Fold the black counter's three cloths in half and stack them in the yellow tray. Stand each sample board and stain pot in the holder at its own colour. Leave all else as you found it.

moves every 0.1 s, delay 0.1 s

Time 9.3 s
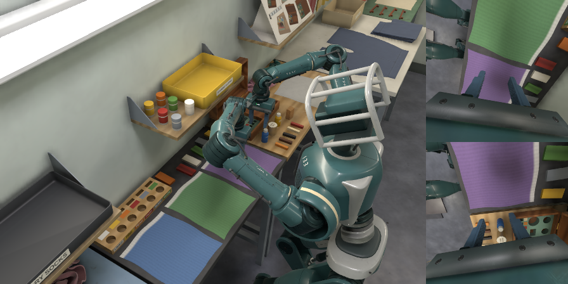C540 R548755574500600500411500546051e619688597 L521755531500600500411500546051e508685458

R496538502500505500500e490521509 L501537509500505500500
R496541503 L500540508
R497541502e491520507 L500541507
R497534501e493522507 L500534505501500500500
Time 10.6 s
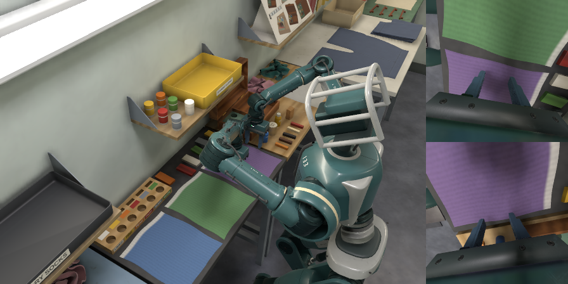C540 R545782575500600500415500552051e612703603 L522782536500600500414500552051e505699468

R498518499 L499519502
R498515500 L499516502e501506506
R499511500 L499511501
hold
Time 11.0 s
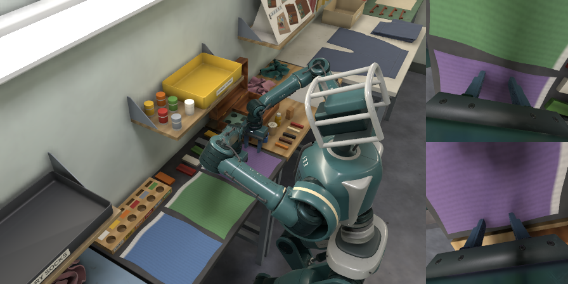C540 R545789575500600499415501552051e609706603 L521789537500600500414500552051e504703470

hold
R500500500 L500500500
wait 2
R500501500 L500501500
R500503500 L500503500
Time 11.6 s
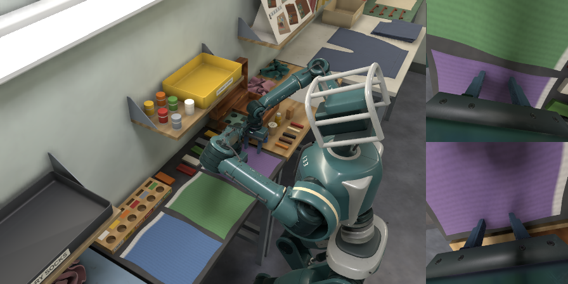C540 R545790575500600499415500552051e609706603 L521790537500600500414500552051e505703471

R500504500 L500504500
R500503500 L500503500
R500503500 L500503500
R500503500 L500503500
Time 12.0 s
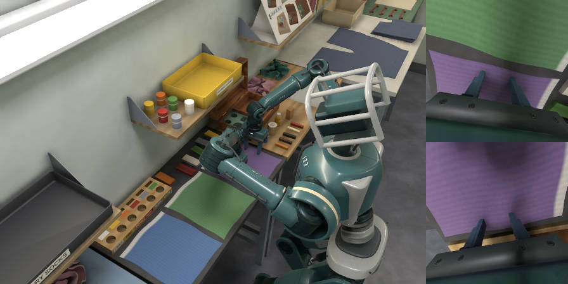C540 R545791575500600499415500552051e609707603 L521791537500600500414500552051e504704471

R500503500 L500503500
R500504500501500500493 L500504500500500500493
hold
R500503500
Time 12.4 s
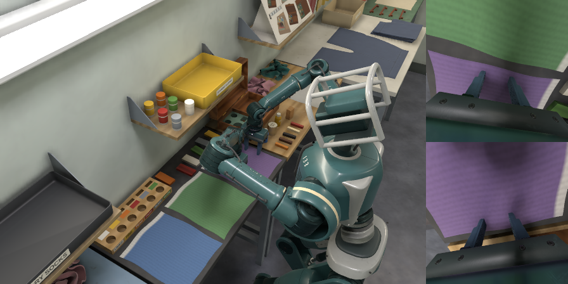C540 R545791575500600500415500552046e608707603 L521791537500600500414499552045e504704471

hold
R499503501500500500493 L499503500500500500493
hold
L500503500
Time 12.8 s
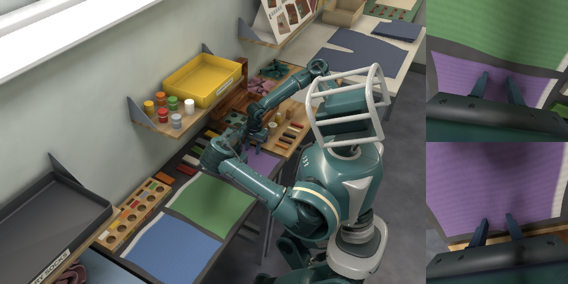C540 R545791575501600500415500552039e608707603 L521791537500600500414499552039e504704471

hold
R500503500499500501493 L500503500500500500493
hold
R500503501500500500500
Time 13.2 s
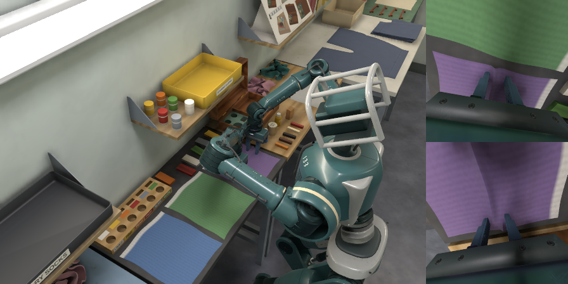C540 R545791575500600500415500552033e608707603 L521791537499600500414499552033e504704471

hold
R500503501500500500493 L499503500500500499493
hold
hold
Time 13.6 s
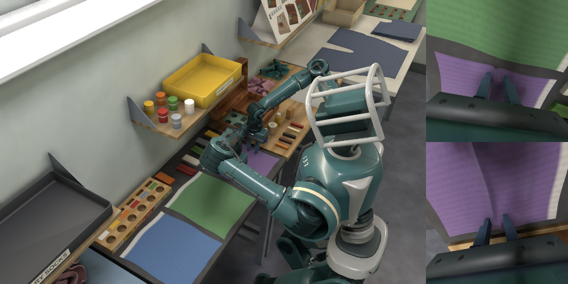C540 R545791575500600500414500552027e608707603 L521791537500600501414500552026e504705471

hold
R499504501500500500493 L500503500499500500494
hold
R500503501
hold
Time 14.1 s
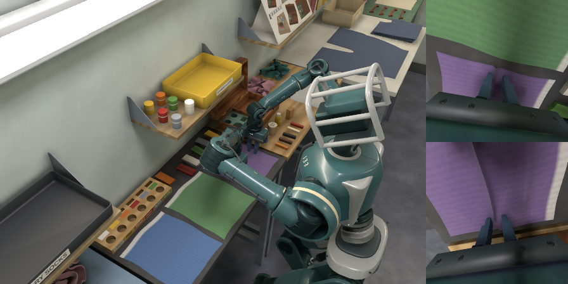C540 R545791575500600500414500552021e608707603 L521791537500600500414500552021e505705471

R500503501500500500493 L500504499500500500493
hold
L500503499
hold
R500503501500501500494 L500503499500500499495
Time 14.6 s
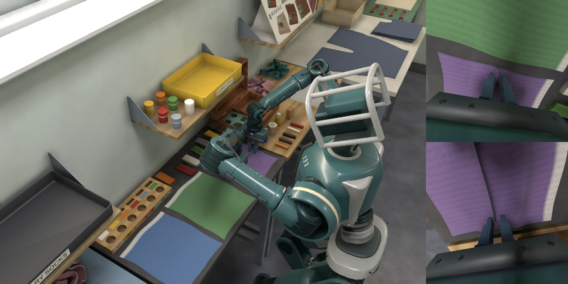C540 R545791575500600500414500552015e608707603 L521791537499600500415499552014e505705471

hold
R500504501 L499504500500500500497
hold
R500503501500500500495
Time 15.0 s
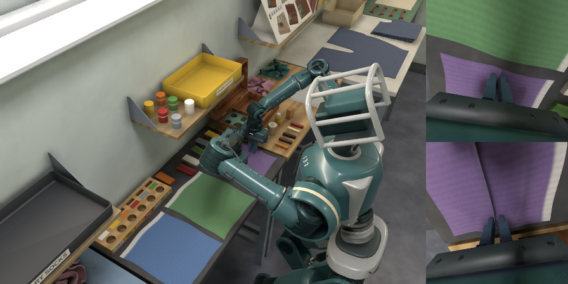C540 R545791575500600500415500552011e608707603 L521791537500600501415500552007e504705471

R500503501500500500495 L499503500
R499504501
hold
R499503501
hold
hold
L498504500
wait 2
L498503500
R499504501
hold
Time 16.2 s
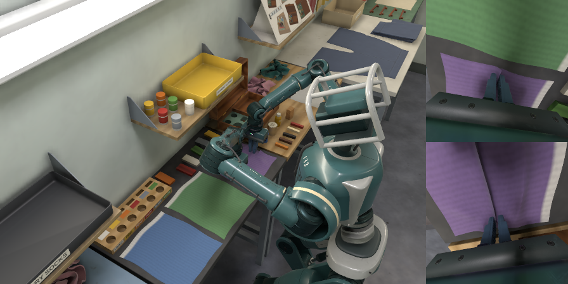C540 R545791575500600500415500552008e608707603 L521791537500600500415500552006e504705471

R499503501
L498504501
hold
hold
L498503500
R499504501
hold
R499503501
hold
hold
L498504500
hold
hold
R499504501 L498503500
hold
hold
R499503501
L498504501
hold
hold
L498503500
hold
R499504501
hold
R499503501
hold
L498504500
hold
hold
L498503500
R499504501
hold
R499503501
L498504501
hold
hold
L498503500
R499504501
hold
R499503501
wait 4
L498504500
R499504501
hold
L498503501
R499503501
hold
L498504500
hold
L498503500
hold
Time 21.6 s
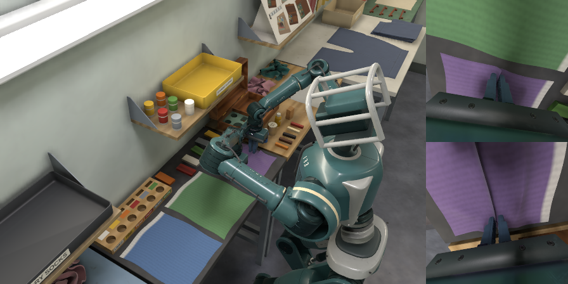C540 R545791575500600500415500552008e608707603 L521791537500600500415500552006e504705471

R499504501
hold
R499503501
hold
L498504500
hold
L498503500
hold
R499504501
hold
R499503501 L498504500
hold
hold
L498503500
hold
R499504501
hold
R499503501
L498504500
hold
hold
L498503500
hold
R499504501
hold
R499503501
L498504500
hold
hold
L498503500
R499504501
hold
R499503501
L498504500
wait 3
R499498501 L498498500
R499491501 L498491500
R500483501501500500500 L499483500500500500495
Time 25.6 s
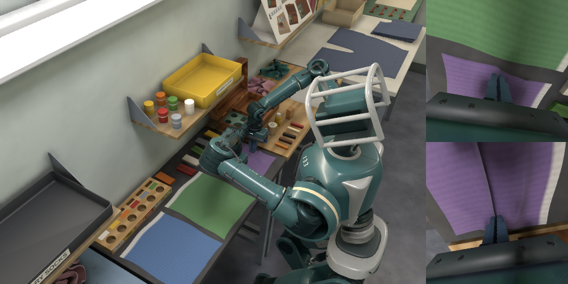C540 R545791575500600500415500552004e609707603 L521791537500600500415500552004e504705471

R500477500 L500477500
R500476500 L500476500
R500477501 L500477500
R500477500 L500477499499500500500e504486496
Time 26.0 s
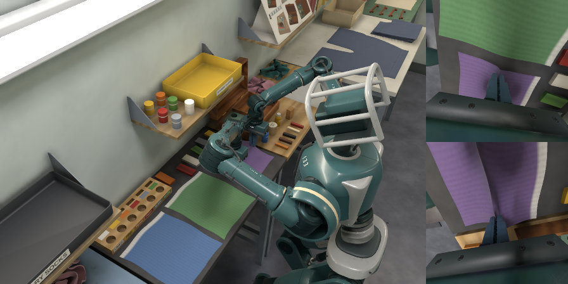C540 R545781575500600500415500552004e611704603 L521781537500600500415500552002e504701468

R500476500 L500476500
R501476500 L501476500
R501477500e504489497 L501477499
R501477499 L501477499
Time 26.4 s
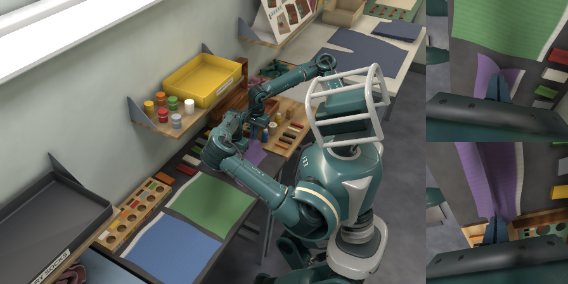C540 R545770575500600500415500552004e614701602 L521770537500600500415500552002e506696467

R501476499 L501476499
R502476499 L502476499
R502477499 L502477499
R502477498 L503477498e505488496
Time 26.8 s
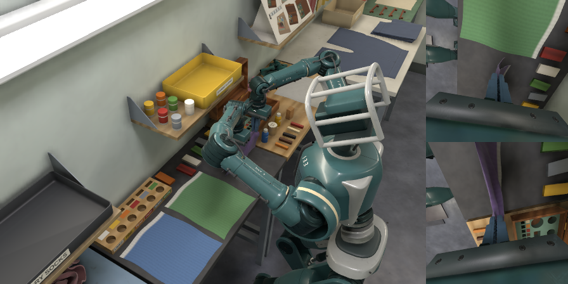C540 R546760575500600500414500552004e616696601 L522760536500600500415500552002e507691464

R502477498 L503477498e506488496
R502482499 L502482498e504492497
R502488499 L501488499e503495498
R501494500 L501494500
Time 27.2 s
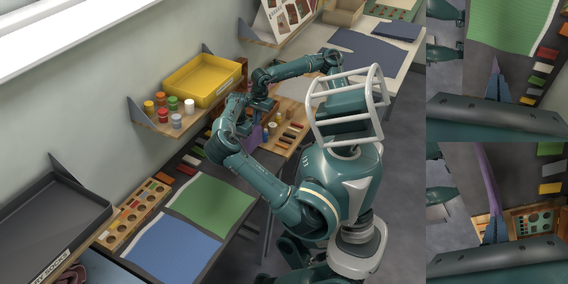C540 R547751574500600500414500552004e617693600 L523751536500600500415500552002e509687463

hold
hold
hold
hold
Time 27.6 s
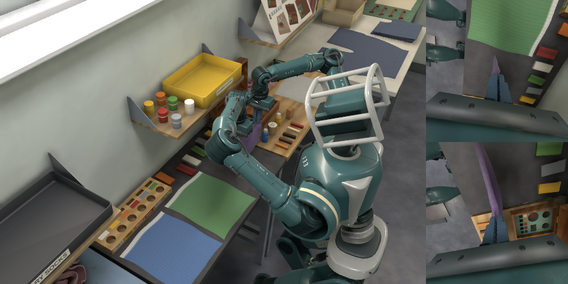C540 R547750574500600500414500552004e618693600 L523750536500600500415500552002e509686462

hold
hold
hold
hold
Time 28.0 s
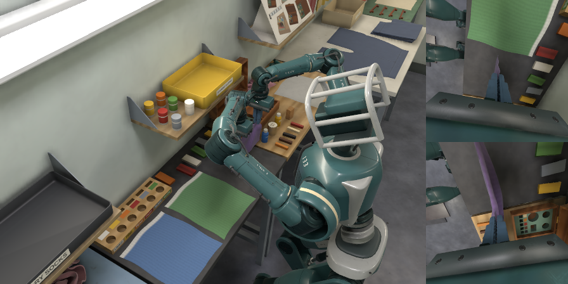C540 R547750574500600500414500552004e618693600 L523750536500600500415500552002e509686462

hold
hold
hold
hold
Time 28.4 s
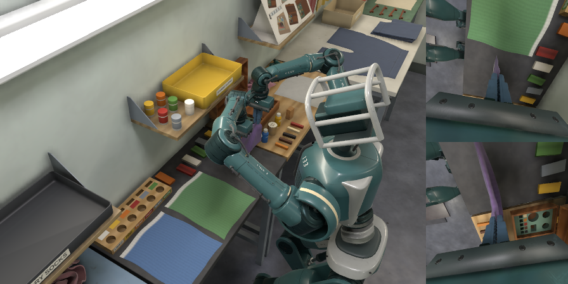C540 R547750574500600500414500552004e618693600 L523750536500600500415500552002e509686462

hold
hold
hold
hold
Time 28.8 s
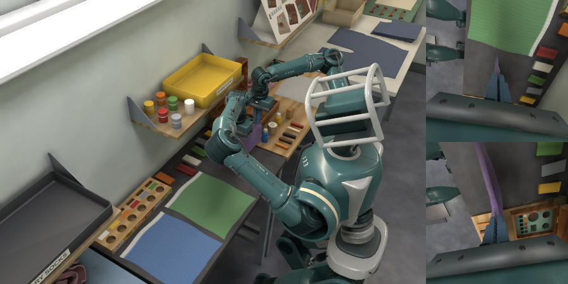C540 R547750574500600500414500552004e618693600 L523750536500600500415500552002e509686462

hold
hold
hold
hold
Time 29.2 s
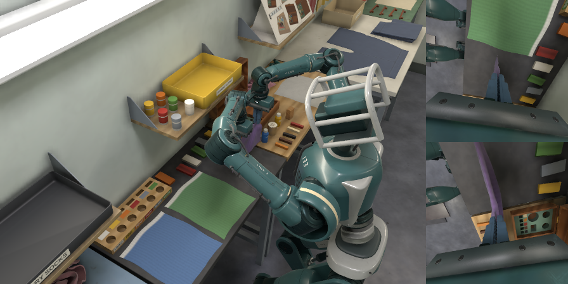C540 R547750574500600500414500552004e618693600 L523750536500600500415500552002e509686462

hold
hold
R500499500 L500499500
R500495500e500492499 L500495500e499495500
R500489500e500485499 L500489500e499488500
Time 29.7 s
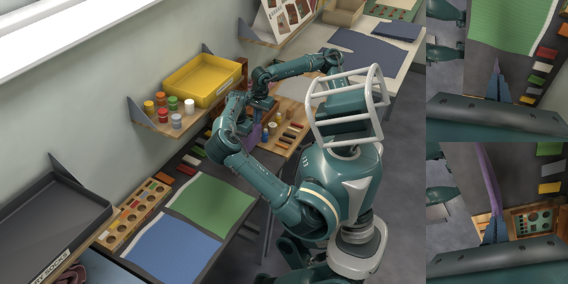C540 R547750574500600500414500552004e618693600 L523750536500600500415500552002e509686462

R500483499e500481500 L500483499e500482500
R500479500e500480500 L500479500e500479500
R500474500e500477499 L500474500e501477499
R500475500e500478499 L500475500e501478499
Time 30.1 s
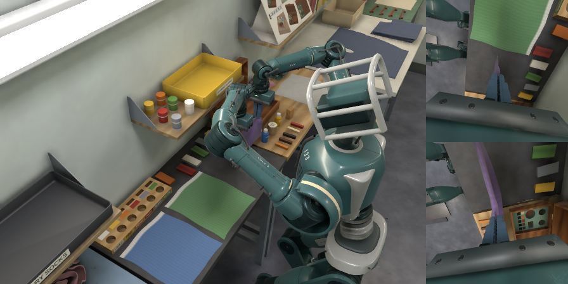C540 R547741574500600500414500552004e618685599 L523741536500600500415500552002e509679462

R500478500e500480500 L500478500e500480500
R500480500e500480500 L500480500e500480500
R500480500e500480500 L500480500e500480500
R500481500e500480500 L500481500e500480500
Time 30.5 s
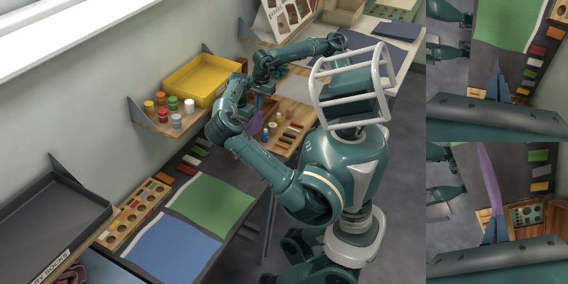C540 R547732574500600500414500552004e618676599 L523732536500600500415500552002e509670462

R500481500e500480500 L500481500e500480500
R500480500e500480500 L500480500e500480500
R500479500e500480500 L500480500e500480500
R500480500e500480500 L500480500e500480500
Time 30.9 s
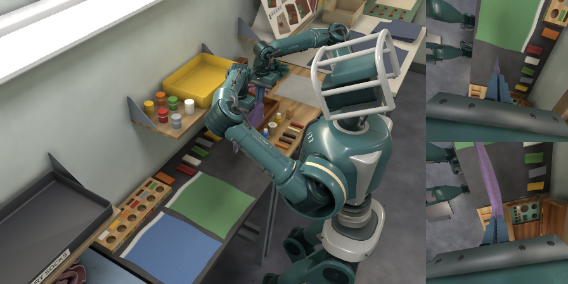C540 R547723574500600500414500552004e618667599 L523723536500600500415500552002e509661462

R500481500e500480500 L500480500e500480500
R500481500e500480500 L500480500e500480500
R500481500e500480500 L500481500e500480500
R500481500e500480500 L500481500e499480500
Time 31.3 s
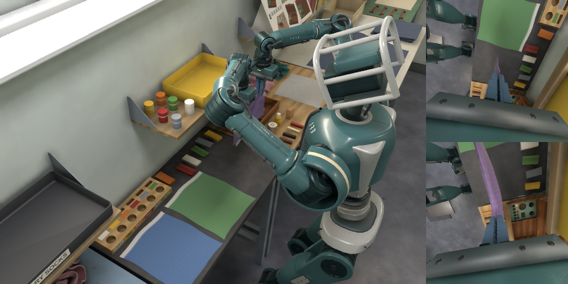C540 R547714574500600500414500552004e618658599 L523714536500600500415500552002e509652462

R500483500e500480501 L500483500e499480500
R500488500e500484501 L500489500e499484500
L500495500
hold
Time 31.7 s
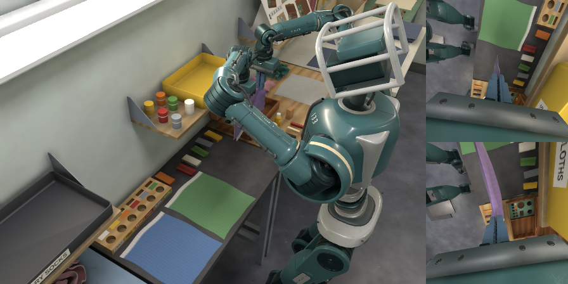C540 R547708574500600501414500552004e618650599 L523708536500600500415500552002e509644463

L500499500
R500498500
hold
hold
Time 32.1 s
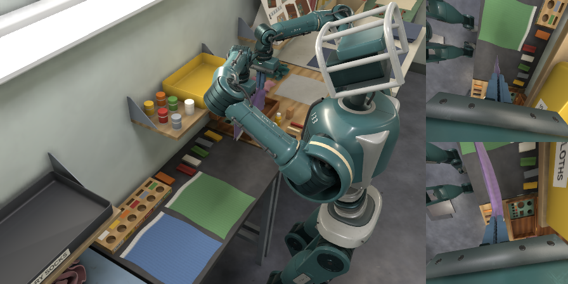C540 R547708574500600500414500552004e618650599 L523708536500600500415500552002e509644462

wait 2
R501492499501500501500 L501492499501500501500
R502483498502500503500 L502483497502500503500
R503474496503501505500 L503474496503500505500
R503468496503501506500 L503469496503500506500
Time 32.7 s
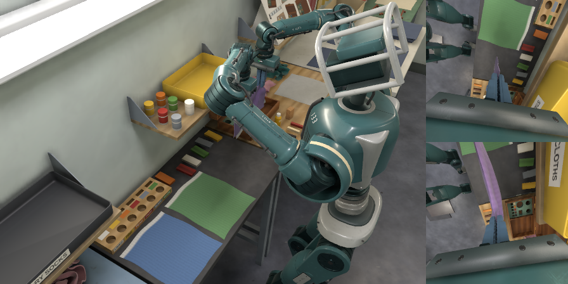C540 R547704573498600502414497552004e619649599 L524704535498600501415498552002e510642461

R502466497503500506500 L501466497503500506500e511480490
R500466498504500505500 L500466498504500506500e511481489
R498466499504500505500 L499466498504500506500e510484490
R497467498504500506500 L497467498504500506500e510486491
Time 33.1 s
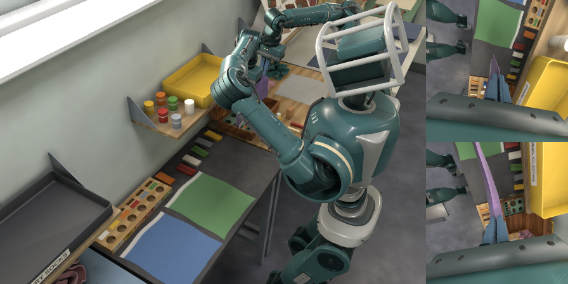C540 R548690572489599507416487552004e623644597 L524690534489599507415487552002e514634457

R497466499504500507500 L496466499504500507500e511486491
R495464500505500508500 L495464500505500508500e512486491
R492461502505500508500 L492462501505500508500e512486492
R489460503506500508500 L489460503505500509500e512487494
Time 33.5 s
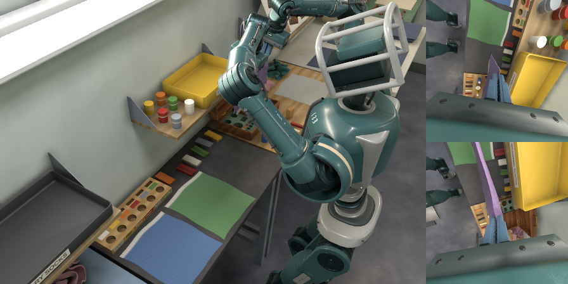C540 R546675572479597513418475551004e625640594 L523675533479597513417475551002e519628453

R486462504506500509500 L486462505506500509500e511489496
R485467506506500509500 L485467505506500509500e510492496
R484475507505500509500 L484475506505500509500
R483483508505500508500 L482483508505500509500
